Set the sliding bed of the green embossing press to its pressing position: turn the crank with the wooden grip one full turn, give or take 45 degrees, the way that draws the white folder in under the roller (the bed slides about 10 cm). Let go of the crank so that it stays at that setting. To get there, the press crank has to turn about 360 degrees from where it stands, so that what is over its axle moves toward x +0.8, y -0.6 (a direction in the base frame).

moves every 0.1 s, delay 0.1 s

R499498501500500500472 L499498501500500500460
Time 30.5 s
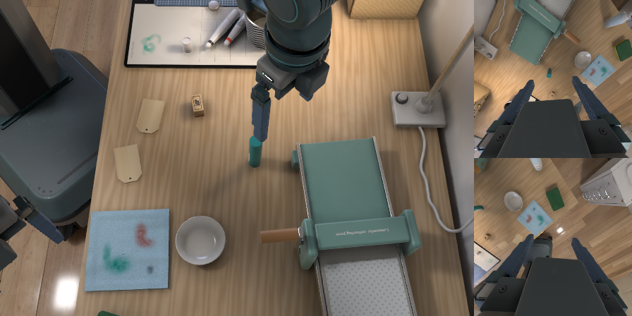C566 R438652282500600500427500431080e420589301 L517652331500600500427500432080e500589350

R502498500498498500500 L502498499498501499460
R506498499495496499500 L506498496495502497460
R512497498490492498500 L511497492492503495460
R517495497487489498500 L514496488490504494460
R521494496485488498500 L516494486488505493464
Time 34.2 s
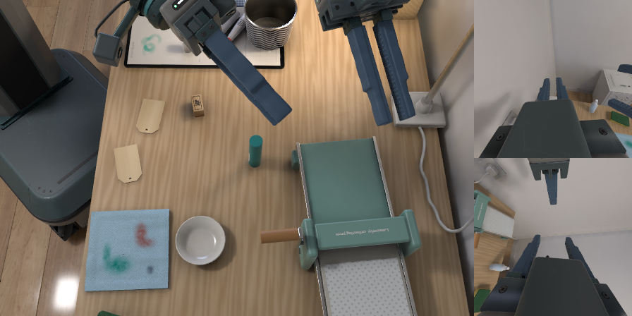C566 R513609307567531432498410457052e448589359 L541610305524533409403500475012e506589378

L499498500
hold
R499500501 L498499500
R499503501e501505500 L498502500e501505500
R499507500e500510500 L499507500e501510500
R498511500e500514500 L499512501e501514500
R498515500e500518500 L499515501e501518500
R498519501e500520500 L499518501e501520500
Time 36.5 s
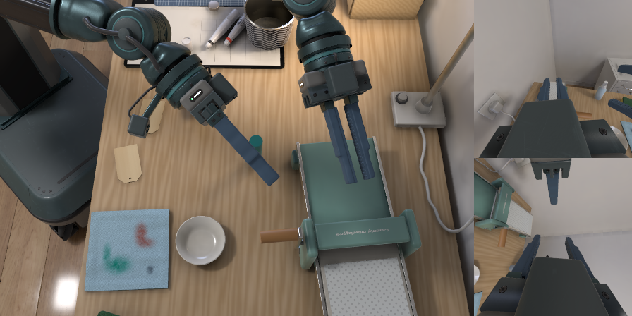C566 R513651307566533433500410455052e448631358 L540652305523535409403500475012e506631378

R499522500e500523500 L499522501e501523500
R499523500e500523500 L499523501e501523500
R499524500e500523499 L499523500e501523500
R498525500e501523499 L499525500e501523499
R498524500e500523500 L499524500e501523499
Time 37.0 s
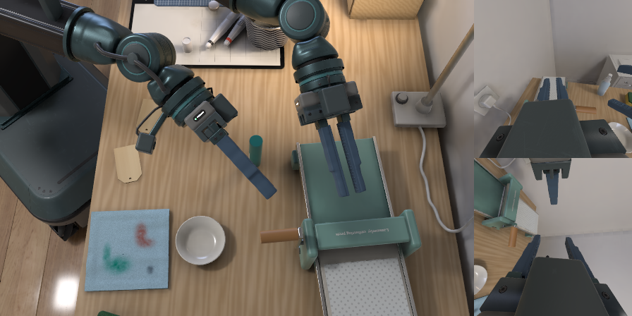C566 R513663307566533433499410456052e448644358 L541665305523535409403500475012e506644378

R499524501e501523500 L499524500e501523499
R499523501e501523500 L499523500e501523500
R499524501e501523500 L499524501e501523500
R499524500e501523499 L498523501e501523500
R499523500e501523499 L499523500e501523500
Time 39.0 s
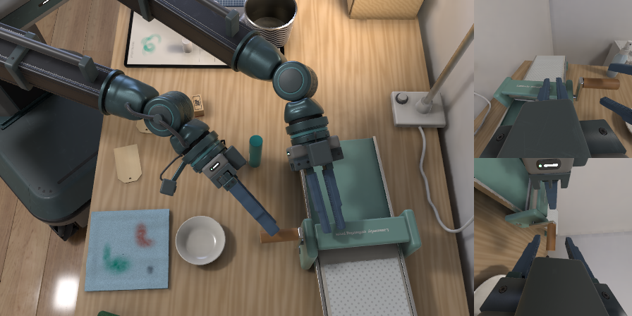C566 R518696303566536434501412453052e453673354 L540699302523541411403500475012e506673373

R510505492503501502500 L498511497506500501500
R506503495502501501500 L499508500505500501500
R503501496501500501460 L499505500504500501500
R502502497 L500506500
hold
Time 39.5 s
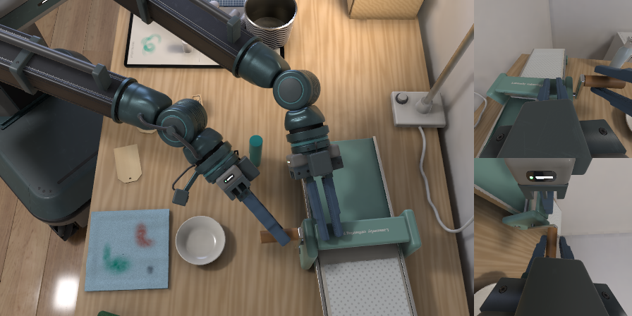C566 R521698301564540435504413450021e458673351 L540701301522546414403500475012e507673371

hold
hold
R502501492500501500497
R503502485500502501500
R503506477502504502500
R503510474503505503508
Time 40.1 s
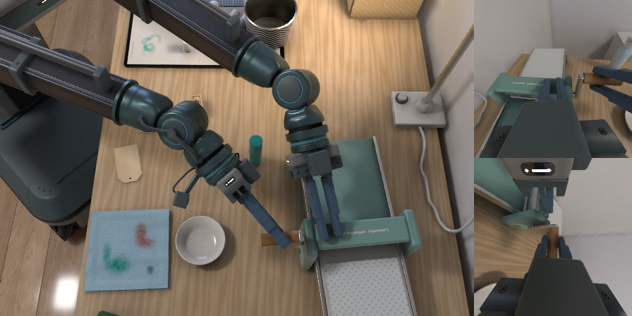C566 R521698298563541434504414449021e459673347 L540701301522546414403500475012e507673371

R503514474506506504500
R502517477508505504500
R502519481510505504500
R501520484511505504500
R501522487512505504500
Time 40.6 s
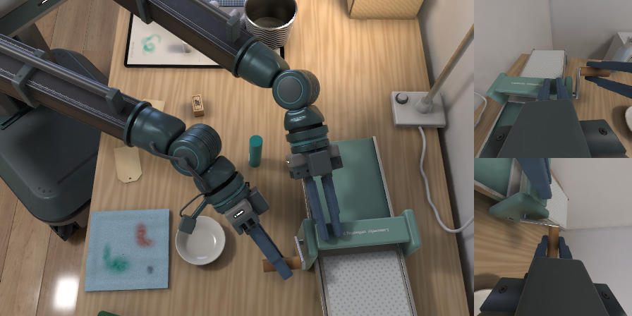C566 R522706288555554436505421438021e465673337 L540701301522546414403500475012e507673371

R501523490512505505500
R500523494513505505500
R500522497514504505500
R499522502515503504500
R499520506515502503500
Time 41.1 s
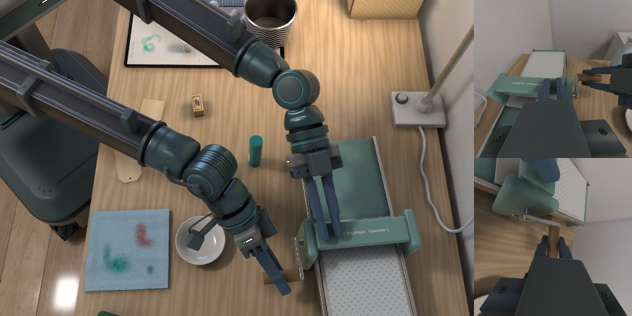C566 R522717286546572447506438421021e471673329 L540701301522546414403500475012e507673371

R499518512516501502500
R499515516517500500500
R499512520518499498500
R499508522518498496500
R499505523519498496500
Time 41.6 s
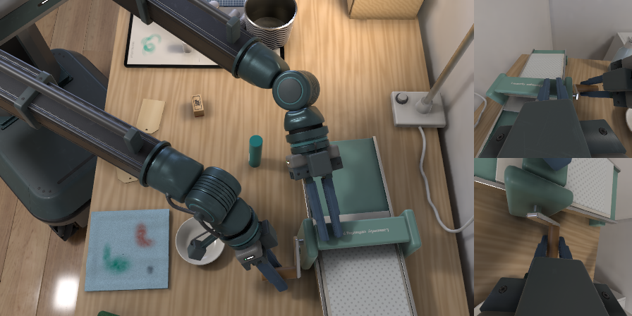C566 R521725291546584471507464407021e470673321 L540701301522546414403500475012e507673371

R499504522520499497500 L500506499
R499503522520499499500
R499502523521499500500 L499506499
R498500523520499501500
R498498522519500501500
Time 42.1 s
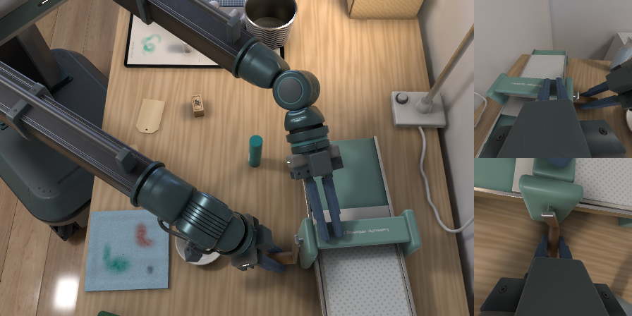C566 R521727301549587501507498400021e469673313 L540701301522546414403500475012e507673371

R498497523519500502500
R498495523519499503500
R498494522518499503500 L500506500
R498492522517499502500
R498489522517499501500
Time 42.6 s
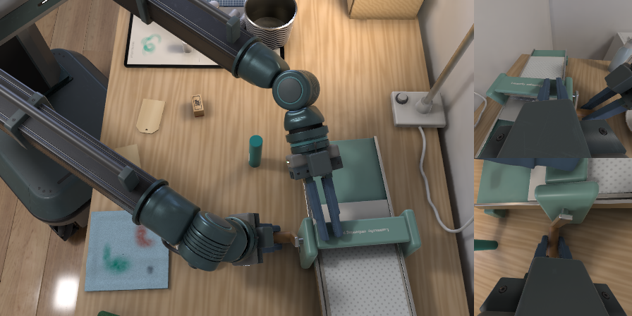C566 R520725311546584529507530405021e471673306 L540701301522546414403500475012e507673371

R499487521516500500500 L500506499
R499484519516501498500
R500481517515502496500
R501479512515503495500
R502477507515504495500
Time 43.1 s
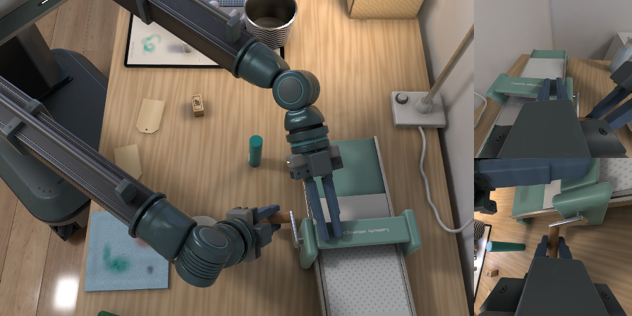C566 R520718319549572549506554416021e468673302 L540701301522546414403500475012e507673371

R503477501514504495500 L500506499
R504477497513505495500
R504478492513505495500
R504478488512505495500
R504480483510504496500
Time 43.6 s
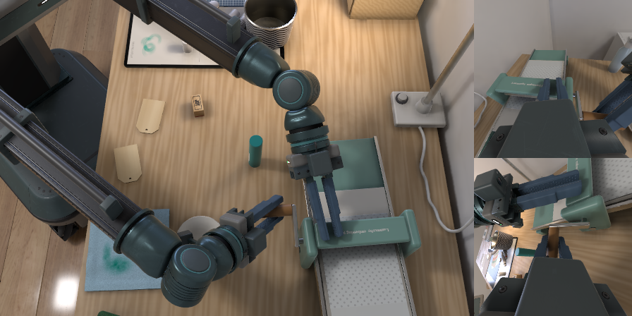C566 R521707318558554560505572431021e464673294 L540701301522546414403500475012e507673371

R504482480509504496500
R504484476508504496500 L500506500
R504487474506504496500
R504491476504503497500 L500506499
R503495480
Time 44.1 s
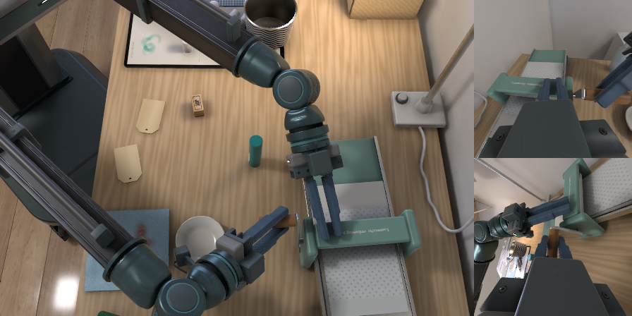C566 R522699309565542564506581441021e462673284 L540701301522546414403500475012e507673371

R503498487
R502499493
hold
hold
R500499499500501499500 L499502500501501500500
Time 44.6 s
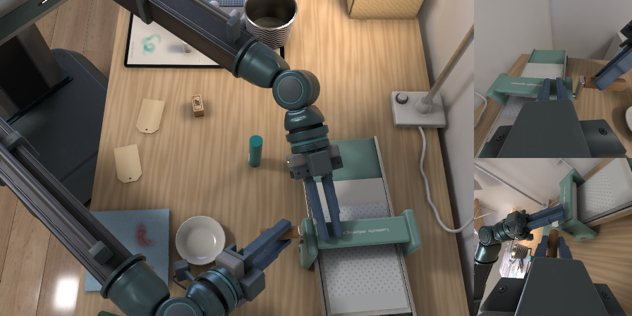C566 R522698305565540564506582442021e462673281 L540701301522546414403500475012e507673371

R499498501 L498498501499501499500
R499498501500500499500 L499497501499500499500
R499498501499500499519 L499497501
L499498501500500500500
hold
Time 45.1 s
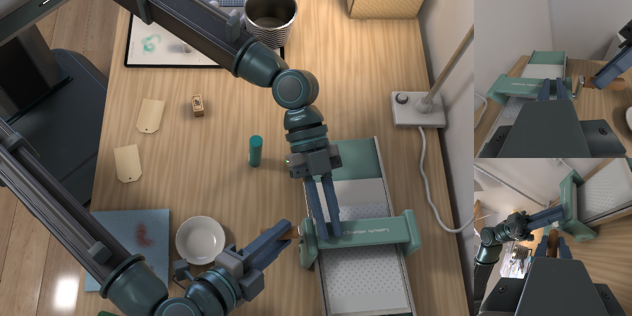C566 R522698305567539563506582443021e461673282 L539701301522544413403500475012e506673372

hold
hold
hold
R499497500500500500504 L499497500
R495497500 L500494500498500500500
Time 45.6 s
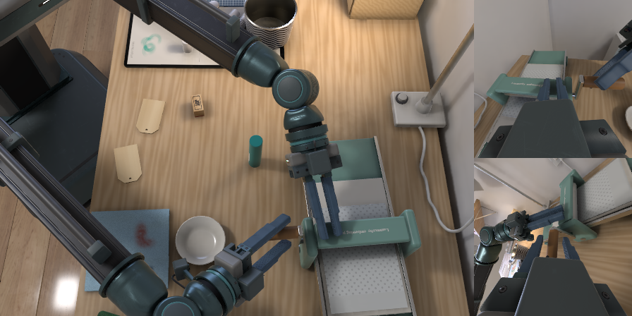C566 R522698305567539563506582443044e461673282 L539701301522544413403500476012e506673372

R491496499501500499504 L500491500497500499512
R484495499 L500488503495500499500
R478494498501500499508 L498486507494500498536
R472494497501500498500 L496482513493500498500
R468493496501500498524 L495478517491500497500
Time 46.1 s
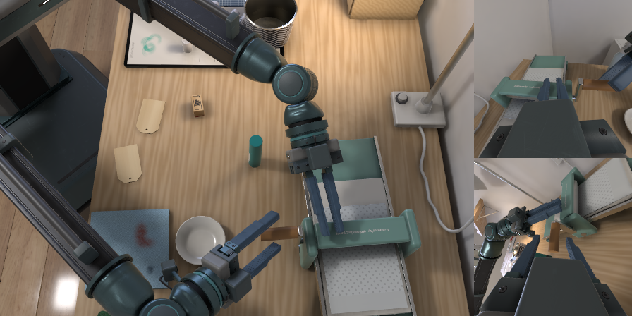C566 R515697304567537564507583444056e453673281 L539697303523538410403500476022e505673376

R468493497502500498500 L495476519490500497500
R469493497 L495477518490500497500
R475494498502499499500 L495480515492500498500
R483495499501499499500 L496485511494500499500
R492496499 L498491506
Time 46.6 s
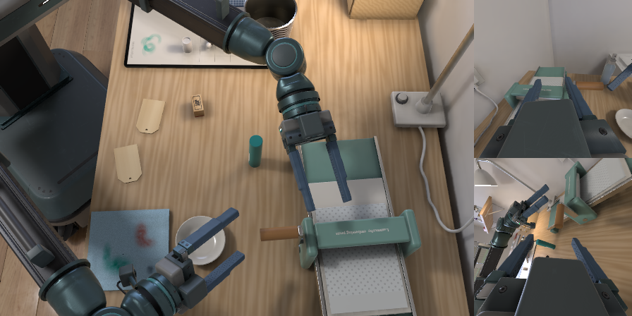C566 R500694303568534565510584446080e440673280 L537687311524522405403500476048e502673386

hold
R499498500
hold
R499498501
hold
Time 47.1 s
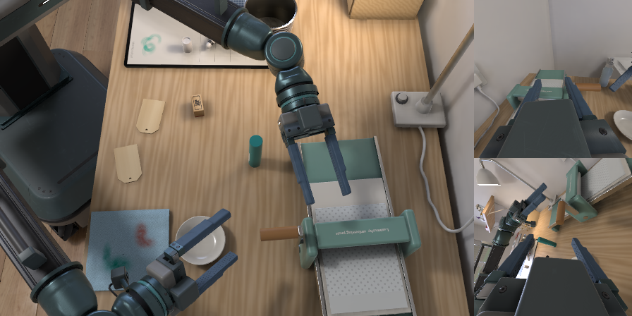C566 R499694302568533565510584446080e439673280 L537686312524520405403500476048e502673387

hold
hold
hold
hold
hold
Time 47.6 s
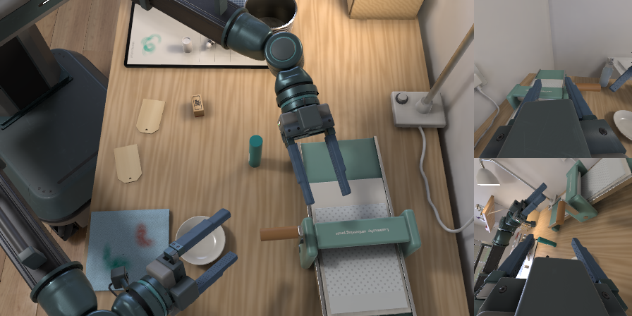C566 R499694302568533565510584446080e439673280 L537686312524520405403500476048e502673387

done
